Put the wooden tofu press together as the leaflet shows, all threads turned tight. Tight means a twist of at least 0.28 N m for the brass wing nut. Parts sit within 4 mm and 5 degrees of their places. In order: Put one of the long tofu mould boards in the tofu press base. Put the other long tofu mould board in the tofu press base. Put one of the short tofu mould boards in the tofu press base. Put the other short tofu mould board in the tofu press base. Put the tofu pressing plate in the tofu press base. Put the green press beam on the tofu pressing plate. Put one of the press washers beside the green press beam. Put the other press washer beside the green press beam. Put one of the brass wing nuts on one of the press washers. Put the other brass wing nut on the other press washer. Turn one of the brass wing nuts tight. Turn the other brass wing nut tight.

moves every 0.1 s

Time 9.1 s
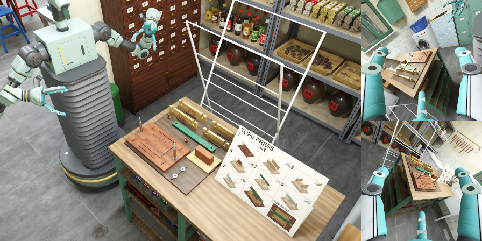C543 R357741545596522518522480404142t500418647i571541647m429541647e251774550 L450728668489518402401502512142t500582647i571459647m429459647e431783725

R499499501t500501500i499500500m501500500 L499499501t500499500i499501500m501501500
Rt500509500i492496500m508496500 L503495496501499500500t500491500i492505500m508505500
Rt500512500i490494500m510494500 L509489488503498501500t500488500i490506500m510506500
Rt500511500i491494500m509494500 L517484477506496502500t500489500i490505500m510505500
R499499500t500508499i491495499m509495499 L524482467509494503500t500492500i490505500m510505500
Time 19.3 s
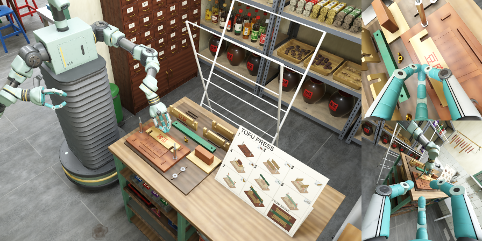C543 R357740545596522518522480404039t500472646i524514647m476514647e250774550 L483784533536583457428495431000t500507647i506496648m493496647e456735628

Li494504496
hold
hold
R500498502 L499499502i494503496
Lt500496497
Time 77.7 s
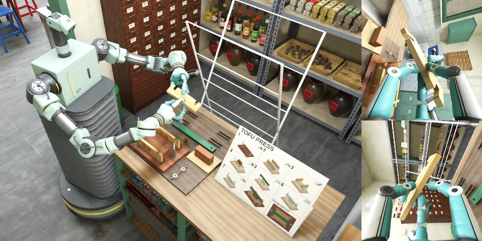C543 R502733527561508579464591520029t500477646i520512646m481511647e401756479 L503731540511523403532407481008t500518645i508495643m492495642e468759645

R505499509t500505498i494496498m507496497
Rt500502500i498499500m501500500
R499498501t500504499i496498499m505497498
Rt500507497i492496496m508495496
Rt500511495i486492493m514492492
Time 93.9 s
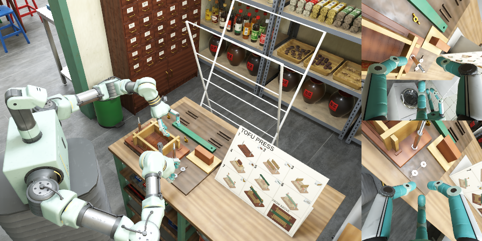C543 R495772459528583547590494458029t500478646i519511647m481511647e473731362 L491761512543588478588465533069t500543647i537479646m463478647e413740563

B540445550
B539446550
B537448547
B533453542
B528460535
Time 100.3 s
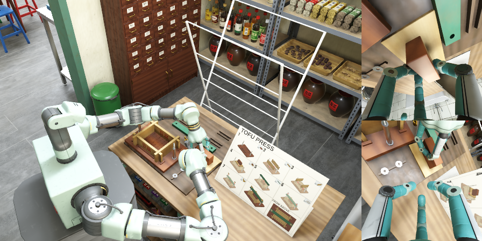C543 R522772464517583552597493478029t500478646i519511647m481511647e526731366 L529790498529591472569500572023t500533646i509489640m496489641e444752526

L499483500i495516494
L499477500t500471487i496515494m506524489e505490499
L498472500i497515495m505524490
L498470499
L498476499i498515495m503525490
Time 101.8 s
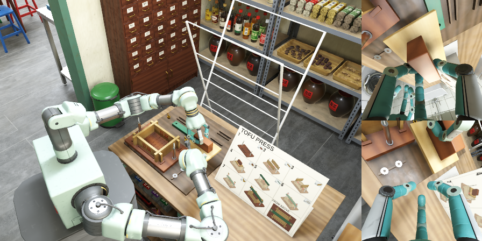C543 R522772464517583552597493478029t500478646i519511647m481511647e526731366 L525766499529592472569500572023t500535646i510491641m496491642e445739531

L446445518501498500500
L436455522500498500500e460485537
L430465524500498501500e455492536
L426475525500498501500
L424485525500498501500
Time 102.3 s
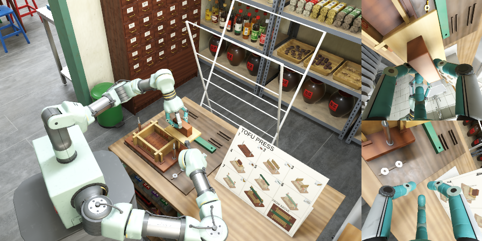C543 R522772465517583552597493478029t500478646i519511647m481511647e526731366 L498750508530592474567499574023t500535646i510491641m496491642e428733546

L423497525500498501500
L424510525500498501500t500468485i503517497m499523493
L433525522500498501500
L447539517
L465544511500499501500
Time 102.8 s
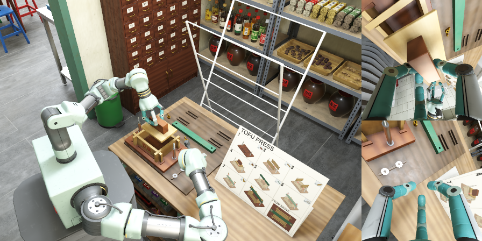C543 R522771465518583552597493478029t500478646i519511647m481511647e526731366 L471758517531592475564499577023t500535646i510491642m496491642e401739556

L482541505
L493529501
L498516499
hold
hold
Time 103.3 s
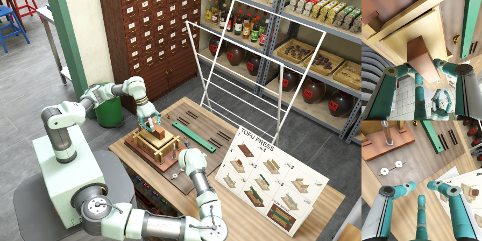C543 R522772465518584552597493478029t500478646i519511647m481511647e526731366 L468768518530592475564500577023t500535646i510491642m496491642e392746556

hold
hold
hold
L500498499
L500498498
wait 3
L500498498500499502500
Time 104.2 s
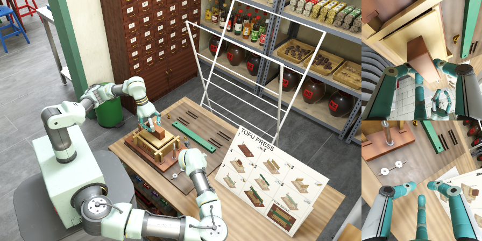C543 R522772465518584552597493478029t500478646i519511647m481511647e526731366 L468768518530592475564500577023t500535646i510491642m496491642e393746556

L500498498499499503500
L500500498499499503500
L500502499
L499504499
L499505499
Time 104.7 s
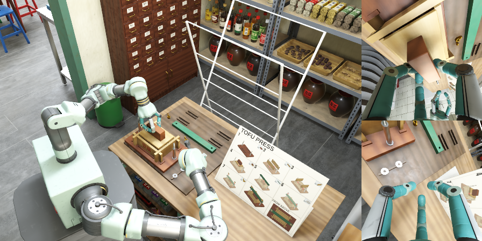C543 R522772465518584552597493478029t500478646i519511647m481511647e526731366 L469770518527593474563503577023t500535646i510491642m496491642e394746555

L499510499
L499516499
L499520499e496515496
L499522499e497516495
L499521499
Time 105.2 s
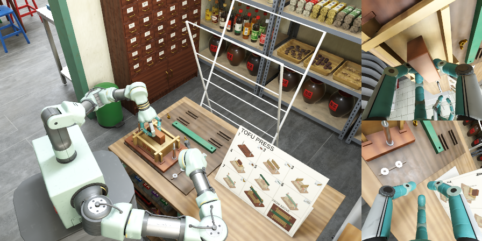C543 R522772465518584552597493478029t500478646i519511647m481511647e526731366 L469777518527593474563503577023t500535646i510491642m496491642e392750554

L499521499
L499516499
L499511499
hold
L499501499
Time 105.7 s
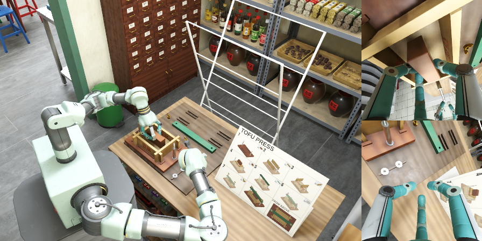C543 R522771465518584552597493478029t500478646i519511647m481511647e526731366 L469783518527593474563503577023t500535646i510491642m496491642e390754553

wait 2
L499500499t500483494i500507498m502509497
Lt500499500i500500501m501500500
Lt500501500i501499500m499499500
Lt500502500i503499500m497499500
Lt500503500i504499500m496499500
Lt500508500i514494502m485495502
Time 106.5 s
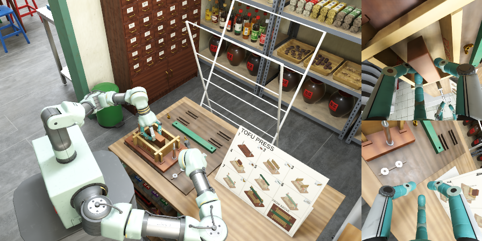C543 R522772465518584552597493478029t500478646i519511647m481511647e526731366 L468783518527593474563503577029t500538646i512490642m494489642e390754553

Lt500510500i518492504m472488504
Lt500505500i516493504m476492504
Lt500499500i511495502m485496502
Lt500495500i506498501m494500501
Lt500494500
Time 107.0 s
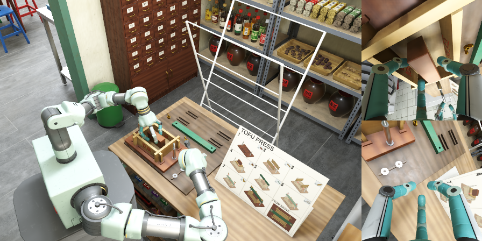C543 R522772465518584552597493478029t500478646i519511647m481511647e526731366 L468784518527593474563503577063t500544646i531481646m468480646e390754553

hold
L498491501i501499500m499500500
L494479504
L498468510502500502500t500503500i504497500m496498500
L509463515505501504500
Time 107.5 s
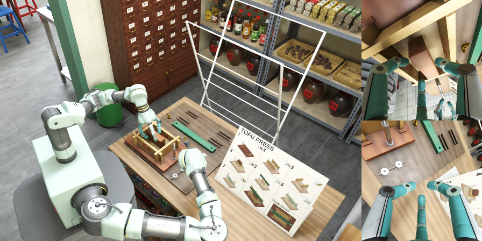C543 R522772465518584552597493478029t500478646i519511647m481511647e526731366 L468779519527593475563502577063t500540646i534480646m466480646e390751554

L528470518507502507500
L549482519509503508500
L564496519509503509500
L571506519510503508500
L571513518510502508500
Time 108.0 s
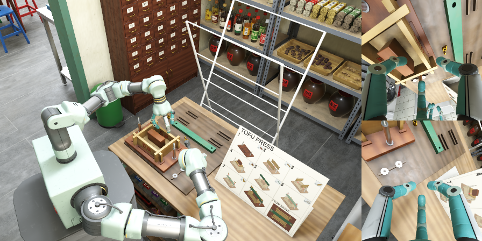C543 R522772465518584552597493478029t500478646i519511647m481511647e526731366 L486773528515598484566502575069t500542646i537478646m463479646e412738552

L570518517510502508500
L566522515510503508500
L560527513509503507500
L549530510509503506500
L533533507507502504500
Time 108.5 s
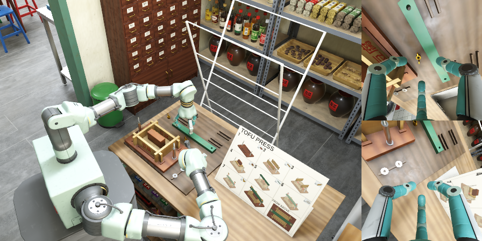C543 R522772465518584552597493478029t500478646i519511647m481511647e526731366 L513782535503600496569501573069t500542646i537478646m463479646e441731536

L518531504505501503500
L506522502
hold
hold
hold
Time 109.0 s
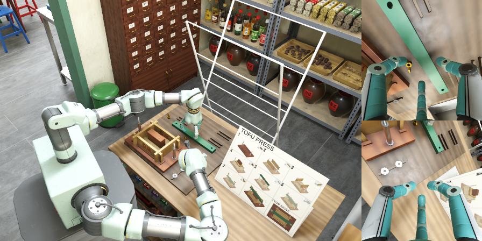C543 R522771465518583552597493478029t500478646i519511647m481511647e526731366 L518791537500600500569500572069t500542646i537478646m463479646e447733530

hold
hold
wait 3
L497511499t500499500i499501500m501501500
L497522499t500494499i492505499m508505499
L497528499t500497500i498502500m503502500
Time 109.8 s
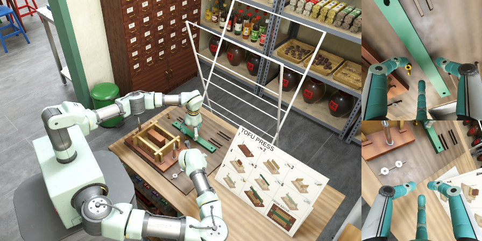C543 R522772464518583552597493478029t500478646i519511647m481511647e526731366 L517794536500600500569500572065t500541646i535480646m465480646e447735530

L498524499t500496500i497502500m503502500
L498515499t500492499i490506498m511506498
Lt500498501i499501501m501500501
L498501500t500492498i490506497m510506497
Lt500502501i499500501m501501501
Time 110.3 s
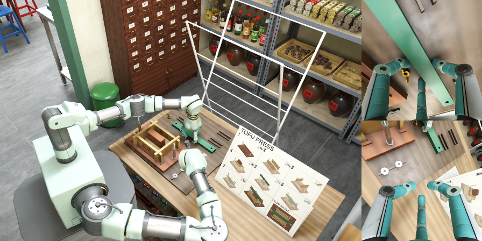C543 R522772465517583552597493478029t500478646i519511647m481511647e526731366 L517801536500600500569500572046t500533646i526485645m475485645e447739529

Li497501501m503502501
Lt500501500i502499501m498499501
Lt500488497i489507496m512507495
Lt500477492i476514488m524514487
Lt500473488i470518482m530518481
Lt500473488i479516486m521517486
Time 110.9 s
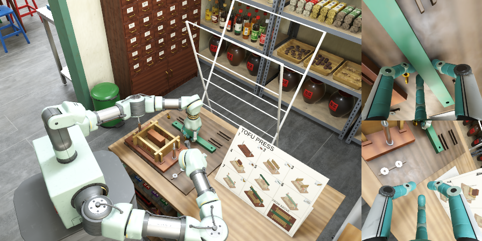C543 R522772465517584552597493478029t500478646i519511647m481511647e526731366 L517801537500600500569500572030t500532646i514487642m487487642e447739529

Lt500472488i484516488m516516488
Lt500471488i489516492m510516492
L498494499
L498490499
L498483499i490517490m510518490
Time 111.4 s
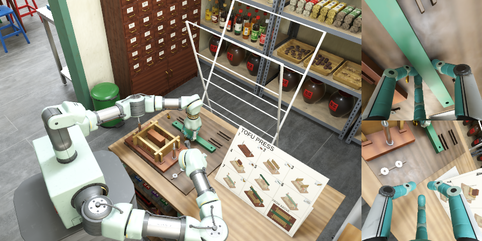C543 R522772465517584552597493478029t500478646i519511647m481511647e526731366 L517800536500600500569500572024t500531646i506487641m494487640e447739529

L498478500
L498473499
L498471499
L498477499i491518490m509519490
hold
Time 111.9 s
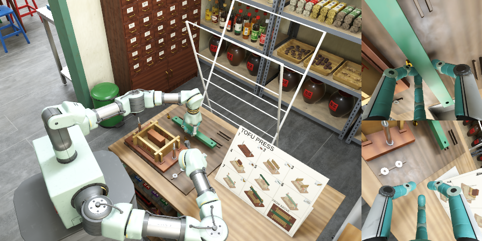C543 R522772465517583552597493478029t500478646i519511647m481511647e526731366 L517790536500600500569500572023t500531646i506488641m494487640e446733531

hold
hold
hold
L486490495i491519490m508519490
L472480490
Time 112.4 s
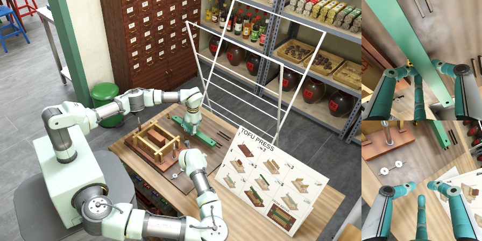C543 R522772465517584552597493478029t500478646i519511647m481511647e526731366 L516788536500600500569500572023t500532646i506488641m494488640e446732531

L456469484501500499500
L446461480
L439456478501499499500t500471487i493519490m508519490
L436454477
L435454476501499500500
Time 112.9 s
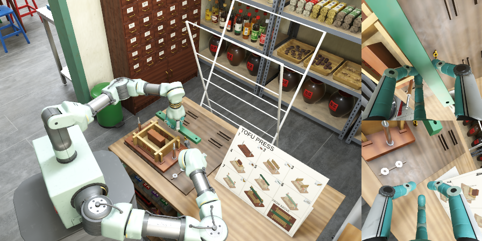C543 R522771465518583552597493478029t500478646i519511647m481511647e526731366 L493773527502600502569497572023t500532646i506488640m494488640e428727546

L435456476i493519491m507520491
L436464476501499500500
L439475478
L455494483
L474510490
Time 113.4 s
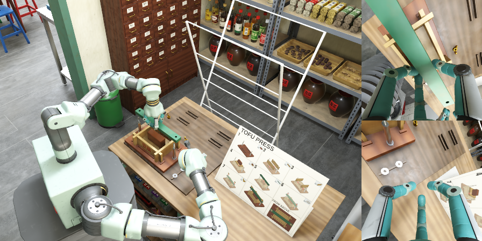C543 R522771465518583552597493478029t500478646i519511647m481511647e526731366 L471762519502600504568496573023t500532646i506488641m494488640e413722554

L490515496500500501500i494519491m506520491
hold
L500502499
hold
Li495520492m505520492
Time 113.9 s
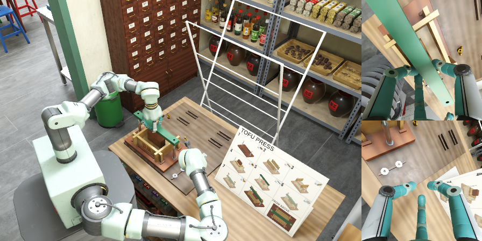C543 R522772465517584552597493478029t500478646i519511647m481511647e526731366 L469766518502600503568496573023t500532646i507488640m494488640e412724554

hold
L499498499501500499500
L499499499502500497500
L499500498503500496500
L499502498
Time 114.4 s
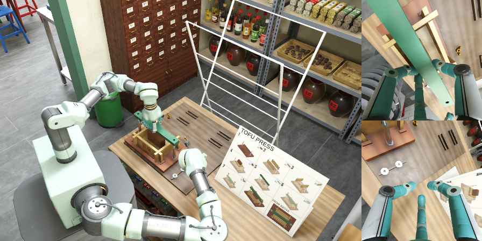C543 R522772465518584552597493478029t500478646i519511647m481511647e526731366 L469766518504600506568493573023t500532646i507488641m494488640e411725554

L499504499i496520492m504521492
L499505499
L499507500
L499509499
L499512499
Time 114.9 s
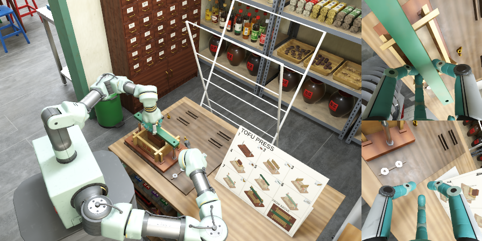C543 R522772465518584552597493478029t500478646i519511647m481511647e526731366 L469769518505600506568492573023t500532646i507489641m494489641e411727554

L499513499
L499514500
L499514500
L499513499t500470486i497521492m503521492
L499510499
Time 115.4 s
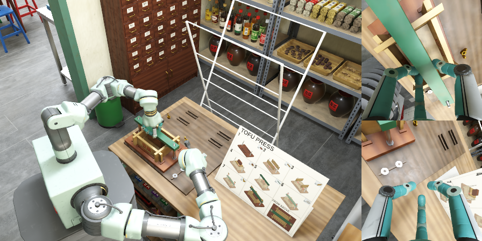C543 R522772465518584552597493478029t500478646i519511647m481511647e526731366 L469775518505600506568492573023t500532646i507489641m494489641e410731554

L499506499
hold
hold
Li498521492m502521492
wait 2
L500499500t500482494i497508497m503509497
Lt500498500i500501500m500501500
